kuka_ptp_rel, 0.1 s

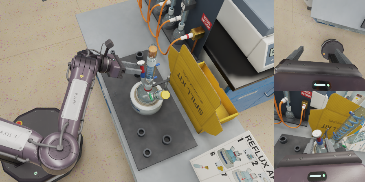R joints 68 48 -83 107 -37 -75 -79, 631 -213 208, 84 -32 -45, -13 -91 40, 38. L joints -24 130 22 113 -67 29 135, 437 342 273, 0 0 -100, 0 -100 0, 110. Torso joints 722. Camera 390 -617 938, 24 39 -89, 87 -50 1

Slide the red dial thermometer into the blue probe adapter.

R: PTP_REL {A1 -6.27, A2 -0.31, A3 8.19, A4 3.45, A5 -4.69, A6 -3.39, A7 -0.13}
L: PTP_REL {A1 -0.05, A2 0.03, A3 0.02, A4 -0.05, A5 0.02, A6 0.01, A7 -0.01}
